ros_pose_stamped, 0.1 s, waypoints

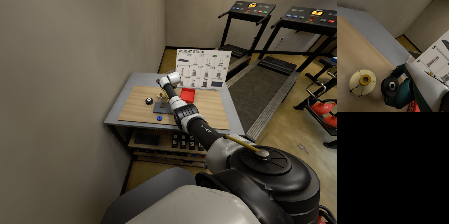R 680 -390 911, 0 0 -100, 91 -41 0, 50, tips 15 14 124, 24 78 125, 6 79 125, -10 40 61, -21 40 55. Base. Head -28 49. Camera 66 -41 1506, 57 -31 -77, -47 -88 0
pose: {position: {x: 0.6797, y: -0.3903, z: 0.9111}, orientation: {x: 0.839, y: 0.544, z: -0.001, w: 0.000}}
gripper: {position: 0.0497}
thumb: {thumb_x: 0.0151, thumb_y: 0.0137, thumb_z: 0.1245}
index: {index_x: 0.0238, index_y: 0.0780, index_z: 0.1253}
middle: {middle_x: 0.0059, middle_y: 0.0788, middle_z: 0.1252}
ring: {ring_x: -0.0099, ring_y: 0.0401, ring_z: 0.0611}
little: {little_x: -0.0208, little_y: 0.0397, little_z: 0.0552}
base: {forward: 0.0000, left: 0.0000, turn_left: 0.000}
head: {pan: -0.494, tilt: 0.861}

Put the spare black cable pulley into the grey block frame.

pose: {position: {x: 0.6668, y: -0.3720, z: 0.9511}, orientation: {x: 0.839, y: 0.544, z: -0.001, w: 0.000}}
gripper: {position: 0.0353}
thumb: {thumb_x: 0.0162, thumb_y: 0.0362, thumb_z: 0.1204}
index: {index_x: 0.0226, index_y: 0.0668, index_z: 0.1235}
middle: {middle_x: 0.0059, middle_y: 0.0662, middle_z: 0.1221}
ring: {ring_x: -0.0099, ring_y: 0.0405, ring_z: 0.0579}
little: {little_x: -0.0208, little_y: 0.0396, little_z: 0.0535}
base: {forward: 0.0001, left: -0.0002, turn_left: 0.001}
head: {pan: -0.478, tilt: 0.857}
